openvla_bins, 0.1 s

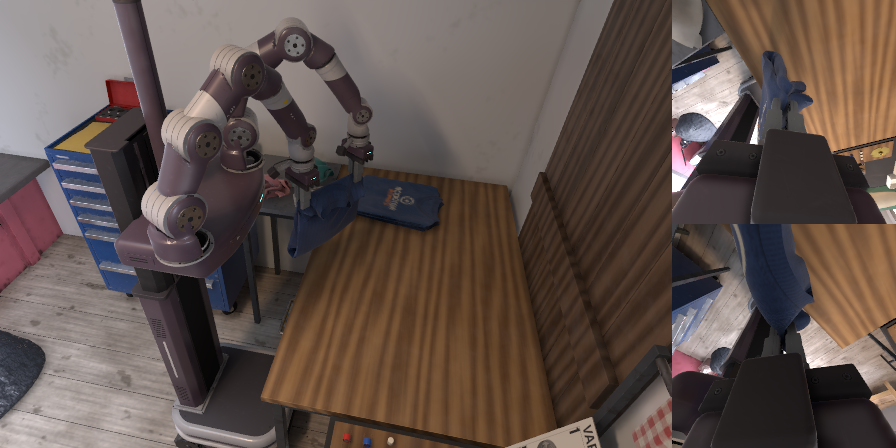R -97 -63 1249, -3 77 64, 69 48 -54, 11. L 62 -152 1366, -3 77 63, 69 48 -55, 11. Base. Camera 1865, 3 -77 -64

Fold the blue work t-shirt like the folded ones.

128 128 128 128 128 128 17 128 128 128 128 128 128 19 128 143 128
